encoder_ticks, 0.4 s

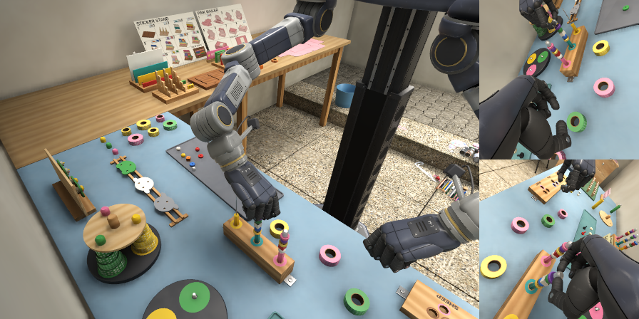R joints -1 75 -73 33 104 -71 -72, 585 70 947, 0 2 -100, -12 99 2, 2, tips 18 34 106, 19 57 108, 7 44 66, -10 41 60, -21 40 54. L joints 76 50 -69 90 76 -80 -47, 472 320 942, 1 -2 -100, -66 75 -2, 9, tips 17 -30 107, 18 -64 108, 6 -44 74, -10 -40 66, -21 -39 59. Torso joints 631. Base. Camera 907 356 1444, -53 -58 -62, -74 67 0
2039,2898,1212,2427,3233,1242,1233,2,18,34,106,19,57,108,7,44,66,-10,41,60,-21,40,54,2911,2614,1266,3070,2913,1142,1512,9,17,-30,107,18,-64,108,6,-44,74,-10,-40,66,-21,-39,59,631,0,0,2048

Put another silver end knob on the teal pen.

2037,2893,1213,2424,3231,1246,1228,0,18,36,105,19,55,106,7,44,67,-10,42,59,-21,40,55,2911,2614,1266,3070,2913,1142,1512,9,17,-30,107,18,-64,108,6,-44,74,-10,-40,66,-21,-39,59,631,0,0,2048
